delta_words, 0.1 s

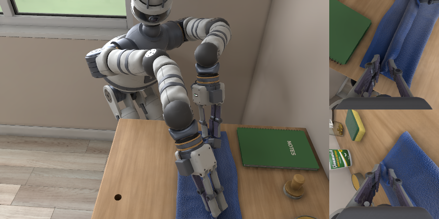R 118 611 360, 37 77 -53, -54 64 55, 21. L 140 610 603, 8 91 -41, -90 -11 -42, 22. Camera 1529, 0 66 76, 100 0 0

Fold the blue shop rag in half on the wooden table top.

R right 2 near 2 tipaway 0 L right 4 away 1 tipaway 0
